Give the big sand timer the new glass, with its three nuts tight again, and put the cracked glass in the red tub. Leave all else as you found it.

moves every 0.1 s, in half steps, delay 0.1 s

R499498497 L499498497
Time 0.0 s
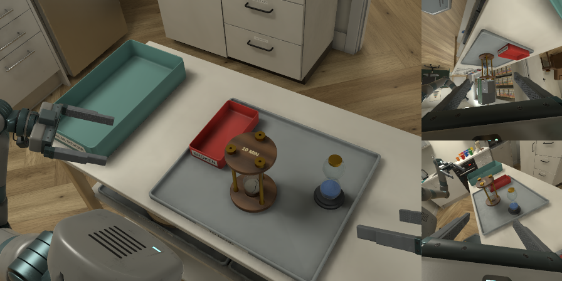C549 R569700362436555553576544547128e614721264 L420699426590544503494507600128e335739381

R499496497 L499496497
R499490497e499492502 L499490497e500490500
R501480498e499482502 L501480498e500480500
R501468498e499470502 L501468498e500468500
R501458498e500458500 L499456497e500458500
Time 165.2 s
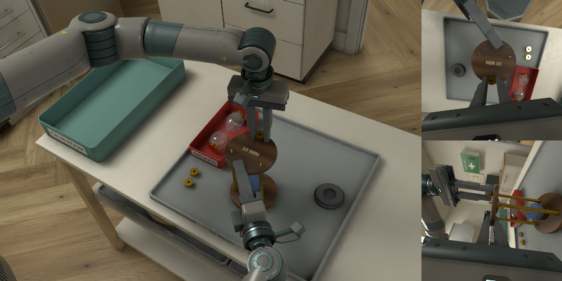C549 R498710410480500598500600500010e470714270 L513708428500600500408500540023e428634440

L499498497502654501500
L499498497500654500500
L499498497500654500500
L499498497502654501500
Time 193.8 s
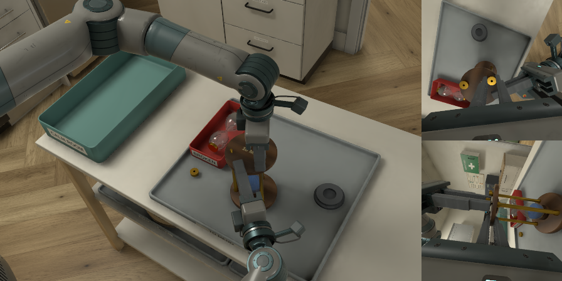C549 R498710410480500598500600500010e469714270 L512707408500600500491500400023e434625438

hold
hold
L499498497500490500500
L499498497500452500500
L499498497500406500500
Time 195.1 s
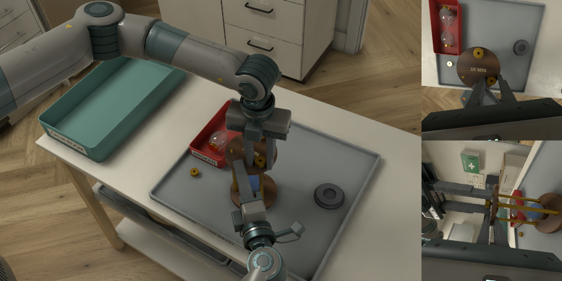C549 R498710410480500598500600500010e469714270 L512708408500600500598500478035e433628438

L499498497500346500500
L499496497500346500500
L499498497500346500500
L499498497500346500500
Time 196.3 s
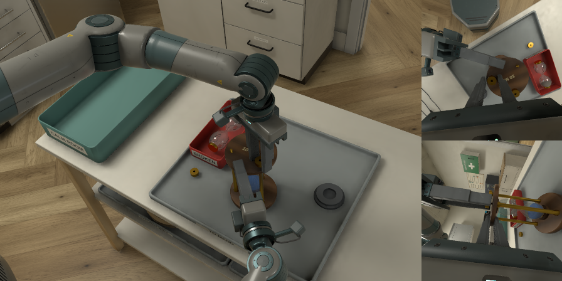C549 R498710410480500598500600500010e469714270 L512708408500600500432500574035e432635437

L499498497500346500500
L499498497500346500500
L499498497500346500500
L499498497500354500500
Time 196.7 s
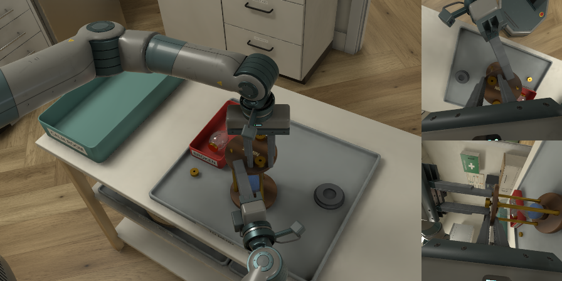C549 R498710410480500598500600500010e469714270 L512708408501600500400500498035e431639437

L501496498500394500500
L499498497500440500481
hold
hold
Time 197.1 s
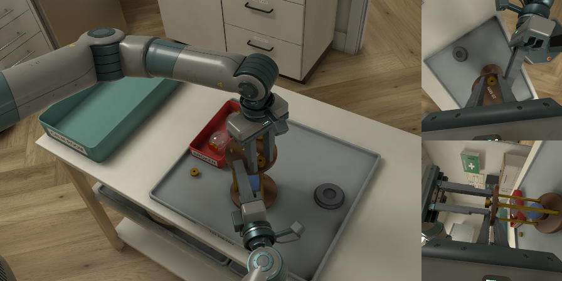C549 R498710410480500598500600500010e469714270 L512708408501600500421500438024e431642436

hold
L499498497500506500500
L499498497502546501500
L499498497502592501500
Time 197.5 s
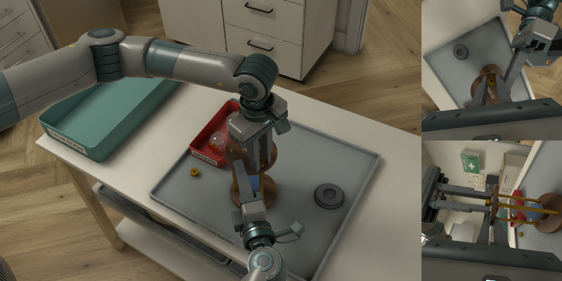C549 R498710410480500598500600500010e469714270 L512708408500600500423500436023e431642436

L499498497502628501500
L498498499502644501500e507472505
L500498500502650501500
L500498500500654500500
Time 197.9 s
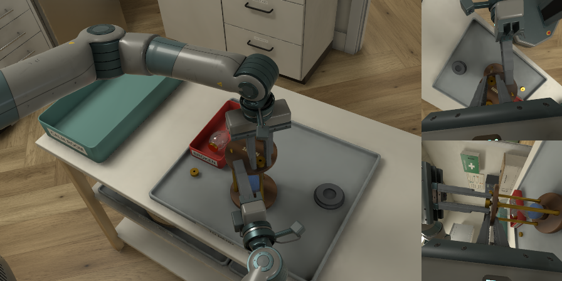C549 R498710410480500598500600500010e469714270 L512708408500600500401500488023e431639437

L501498498500654500500
L501498498500654500500
L501498498502654501500
L501498498502654501500
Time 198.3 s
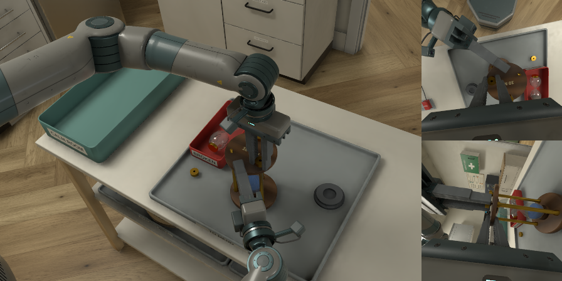C549 R498710410480500598500600500010e469714270 L511708408500600500425500566023e432635437

L501498498501654498500
L501498498500654500500
L501498498500654500500
L501498498501654498500
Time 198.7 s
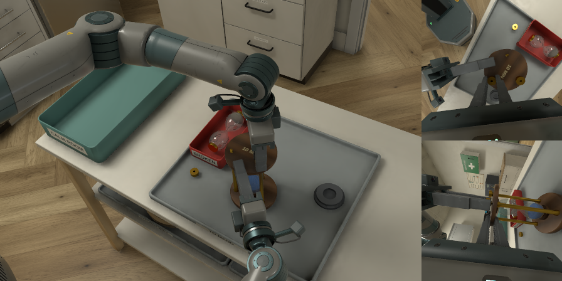C549 R498710410480500598500600500010e469714270 L511708408500600500500500600023e432633438

L501498498501654498500
L501498498501654498500
L501498496500654500500
L501498496500654500500
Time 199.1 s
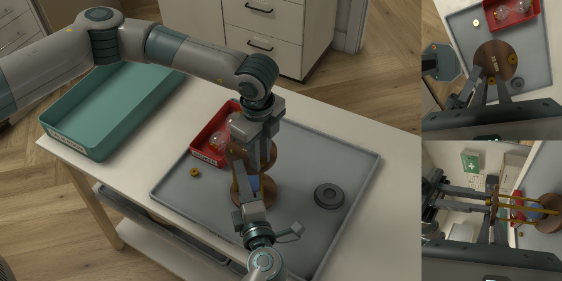C549 R498710410480500598500600500010e469714270 L511708408500600500575500566023e433631438

L501498496501654498500
L500500496501654498500
L500500496500654500500e507482498
L500500496500654500500
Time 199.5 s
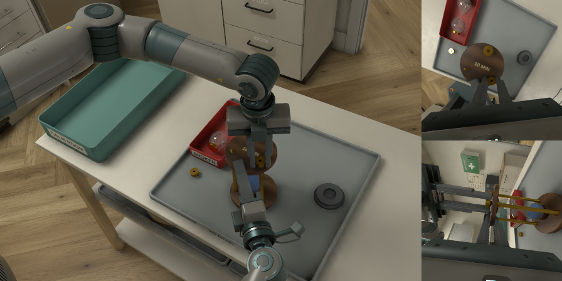C549 R498710410480500598500600500010e469714270 L512708408500600500599500488023e433629438

L500500496500654500500
L499500497500654500500
L499500497500654500500
L499500497500646500500
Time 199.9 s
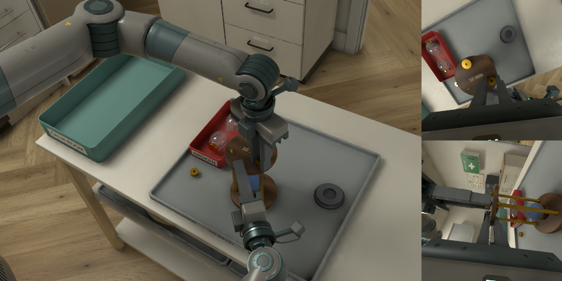C549 R498710410480500598500600500010e469714270 L512708408500600500557500418023e434626438

L499500497500606500500
L499500497500562500500
hold
hold
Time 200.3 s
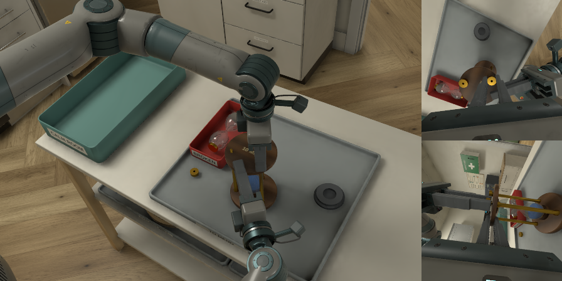C549 R498710410480500598500600500010e469714270 L512708408500600500496500400023e434625438

hold
hold
L499498497500498500512
hold
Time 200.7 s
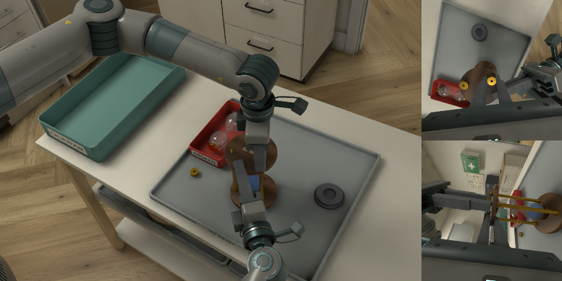C549 R498710410480500598500600500010e469714270 L512708408500600500491500400023e434625438

L499498497
hold
L499498497500492500500
L499498497500454500500
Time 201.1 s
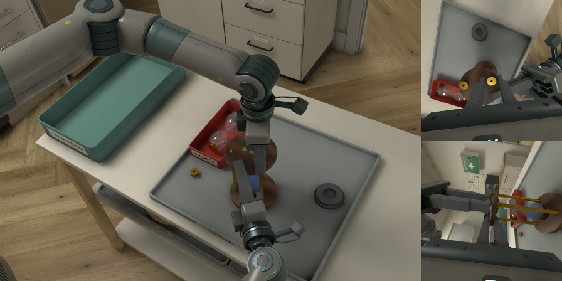C549 R498710410480500598500600500010e469714270 L512708408500600500492500400035e434625438

L498498499500408500500
L498498499500372500500
L498498499500356500500
L499498497500350500500
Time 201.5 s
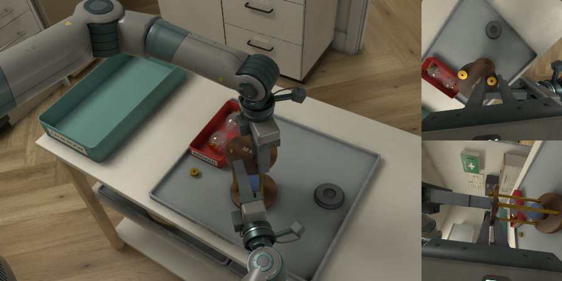C549 R498710410480500598500600500010e469714270 L512708408500600500539500408035e433626438

L499498497501346498500
L499498497500346500500
L499498497500346500500
L499498497500346500500e503506497
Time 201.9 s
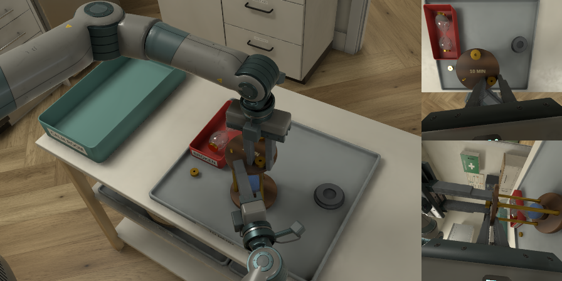C549 R498710410480500598500600500010e469714270 L512708408500600500595500468035e433628438

L499498497500346500500
L499498497501346498500
L499498497501346498500
L499498497500346500500
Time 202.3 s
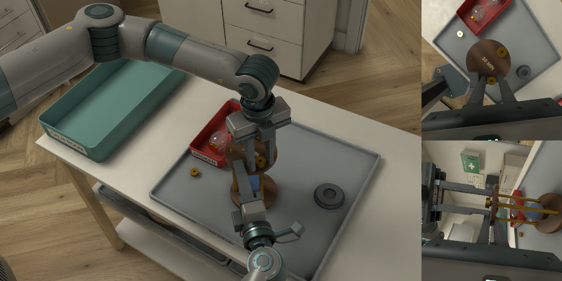C549 R498710410480500598500600500010e469714270 L512708408500600500587500550035e433629438

L499498497500346500500
L499498497500346500500
L499498497500346500500
L501498498501346498500
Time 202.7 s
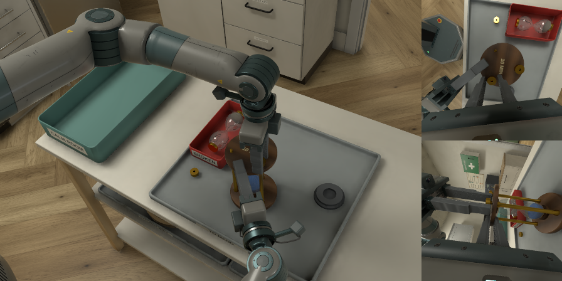C549 R498710410480500598500600500010e469714270 L512708408500600500520500598035e433632438

L499498497500348500500
L499498497500348500500
L499498497500346500500
L499498497500346500500
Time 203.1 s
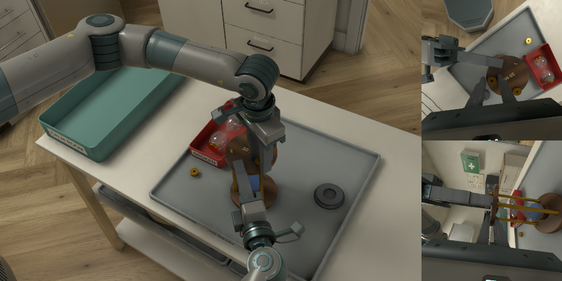C549 R498710410480500598500600500010e469714270 L512708408500600500441500580035e432635437

L499498497500346500500
L499498497500346500500
L499498497500346500500
L499498497500346500500
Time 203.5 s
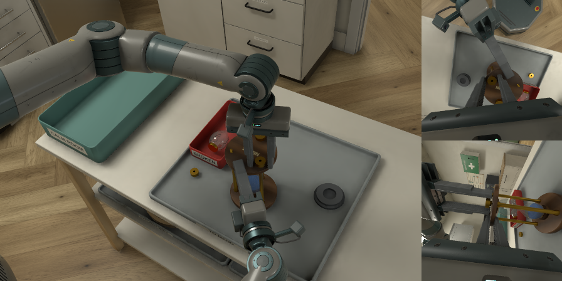C549 R498710410480500598500600500010e469714270 L512708408500600500400500509035e432638437

L499498497500354500500e503516493
L501498498502394501500
L499498497502438501481
hold
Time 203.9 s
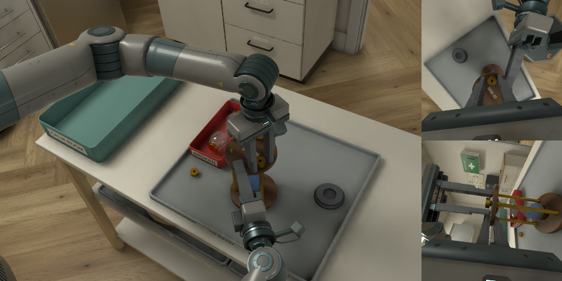C549 R498710410480500598500600500010e469714270 L512708408500600500420500440033e431641436

hold
hold
L499498497500508500500
L499498497500548500500
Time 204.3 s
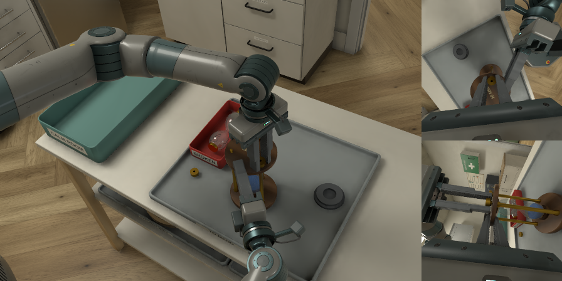C549 R498710410480500598500600500010e469713270 L512708408500600500424500435023e432641436

L499498497500594500500
L499498497500628500500
L499498497500644500500
L499498497500650500500
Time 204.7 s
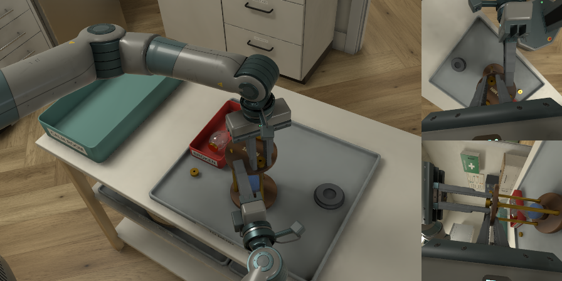C549 R498710410480500598500600500010e469713270 L512708408500600500402500478023e432639436

L501498498500654500500
L501498498500654500500
L501498498500654500500
L501498498500654500500
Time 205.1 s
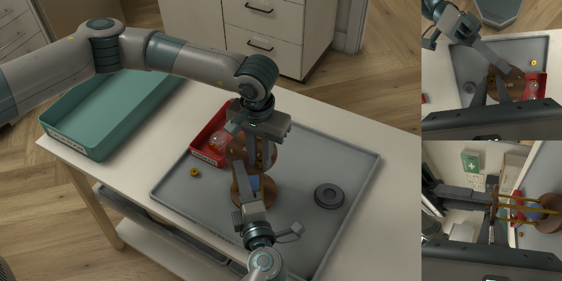C549 R498710410480500598500600500010e469713270 L511708408500600500419500558023e432637437

L501498498500654500500
L501498498500654500500
L501498498500654500500
L501498498500654500500
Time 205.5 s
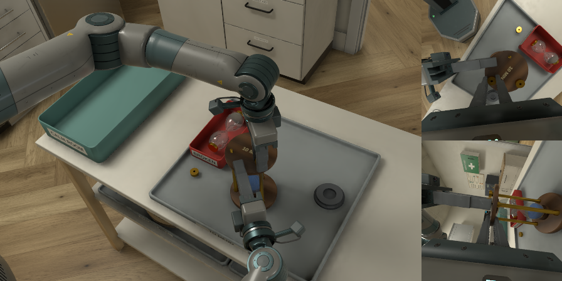C549 R498710410480500598500600500010e469713270 L511708408500600500490500599023e432634438

L501498498500654500500
L501498498500654500500
L501498498500654500500e506480500
L501498498500654500500
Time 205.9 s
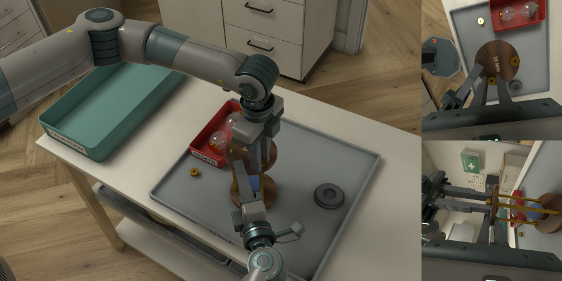C549 R498710410480500598500600500010e469713270 L511708408500600500568500574023e433632438

L501498496500654500500
L501498496500654500500
L500498496500654500500
L500498496500654500500
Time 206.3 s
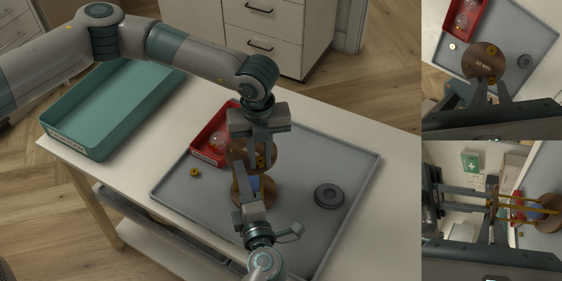C549 R498710410480500598500600500010e469714270 L512708408500600500600500498023e433629438

L499498497500654500500
L499498497500654500500
L499498497500654500500
L499498497500654500500
